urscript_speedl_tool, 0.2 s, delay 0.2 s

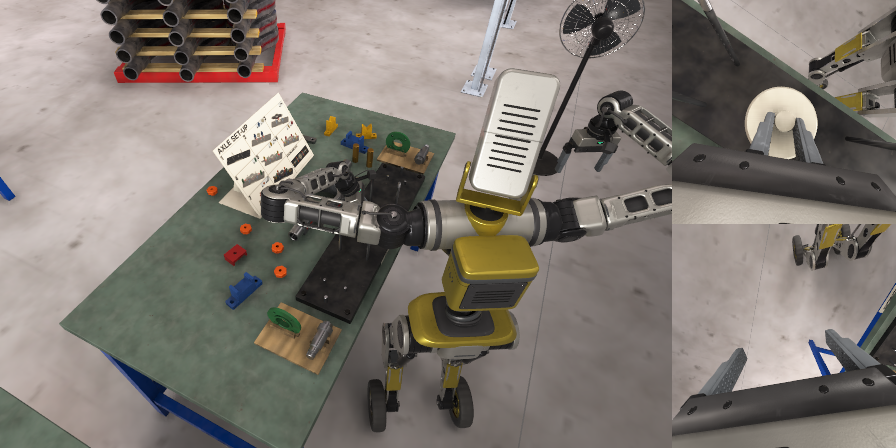R 726 775 942, 0 100 0, -100 0 -5, 110. L 120 1010 978, 53 85 -4, -7 0 -100, 27. Base. Camera 1933, 0 74 68, 100 -1 0

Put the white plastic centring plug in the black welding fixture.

speedl(in_tool([0.000, 0.000, 0.000, 0.00, 0.00, 0.00]), a=5) # right
rq_move(0) # right
speedl(in_tool([-0.002, -0.002, 0.002, 0.00, 0.00, 0.00]), a=5) # left
rq_move(152) # left
set_base([0.000, 0.000, 0.00])
